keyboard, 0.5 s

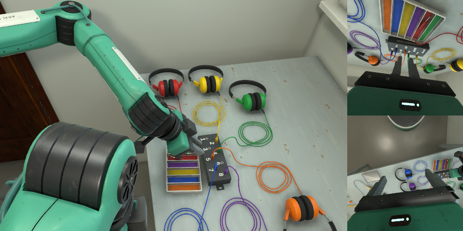R -76 426 119, 0 100 0, -8 0 100, 110. L 67 658 426, 58 81 10, -16 -1 99, 18. Camera 764, 0 77 63, 100 0 0

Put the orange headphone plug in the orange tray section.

L> d35 f49 w5
